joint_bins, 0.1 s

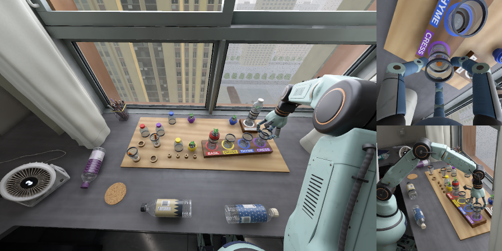R joints 23 32 82 5 57 -31, 507 -221 138, 0 0 -100, 99 10 0, 51, tips 0 -33 146, 30 17 146, -29 16 147. Torso joints 204. Base. Camera 55 212 691, 67 1 -74, 2 -100 0

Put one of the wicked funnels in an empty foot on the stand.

128 128 128 128 128 128 67 128 127 129 130 130 129 126 130 130 128 128 128 128
